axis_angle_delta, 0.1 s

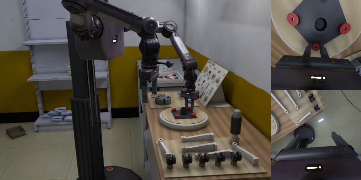R 442 -321 337, 0 0 -100, 0 -100 0, 110. L 497 268 65, 0 0 -100, -97 25 0, 28. Base. Camera 798 -1302 693, -38 88 -30, 92 39 -3

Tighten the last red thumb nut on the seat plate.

right position: 0.0 0.0 0.0
left position: 0.0 0.0 -0.1; rotation: 0.00 0.02 -1.00 2.1; gripper: 4.0
base: 0.0 0.0 0.0
